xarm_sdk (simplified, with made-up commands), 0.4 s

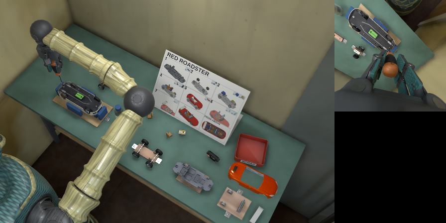R 629 209 1011, 1 3 -100, -33 94 2, 28. Camera -39 -687 2355, 45 22 -87, 47 -88 1
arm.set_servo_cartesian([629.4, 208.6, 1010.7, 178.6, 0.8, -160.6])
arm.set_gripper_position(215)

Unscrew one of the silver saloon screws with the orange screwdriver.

arm.set_servo_cartesian([629.4, 208.3, 1013.6, 178.6, 0.3, -206.7])
arm.set_gripper_position(147)
